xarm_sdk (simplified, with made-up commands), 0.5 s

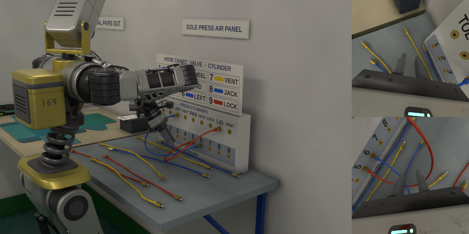R 440 -38 117, 37 -40 -84, -74 -67 0, 30. L 498 242 147, 35 45 -82, 78 -63 0, 24. Base. Camera -528 -1244 617, 61 75 -25, 77 -63 1
right.set_servo_cartesian([440.4, -38.1, 116.6, -180.0, -33.1, -47.8])
right.set_gripper_position(231)
left.set_servo_cartesian([498.2, 242.3, 146.8, -179.7, -34.6, 51.2])
left.set_gripper_position(187)
base.move(0.0, 0.0, 0.0)

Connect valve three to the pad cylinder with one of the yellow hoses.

right.set_servo_cartesian([387.8, -50.6, 107.1, -180.1, -33.7, -65.3])
left.set_servo_cartesian([451.5, 295.1, 111.3, -179.2, -35.5, 72.8])
base.move(-0.1, 0.0, 0.0)
